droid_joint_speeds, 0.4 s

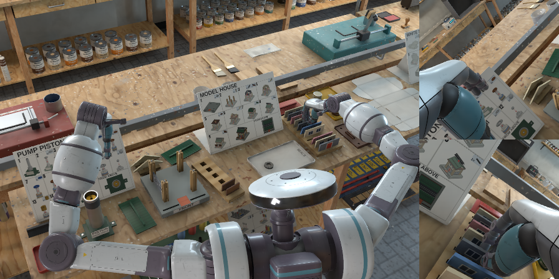R joints 126 53 -96 71 93 -42 -1, 967 -412 66, 13 4 -99, 94 31 14, 1, tips 21 47 153, 34 69 155, 9 69 154. L joints 102 79 -33 104 80 -91 20, 661 541 304, 0 0 -100, -100 0 0, 119, tips 22 14 152, 30 -130 154, 6 -130 154. Torso joints 336. Camera -663 388 1449, 74 -14 -66, -16 -99 3

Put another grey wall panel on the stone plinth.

[0.02, 0.01, 0.01, 0.01, -0.01, -0.02, 0.01, 1.00, 0.000, 0.000, 0.000, 0.000, 0.000, 0.000, 0.000, 0.000, 0.000, 0.00, 0.00, 0.00, 0.00, 0.00, 0.00, 0.00, 0.00, 0.000, 0.000, 0.000, 0.000, 0.000, 0.000, 0.000, 0.000, 0.000, 0.000]
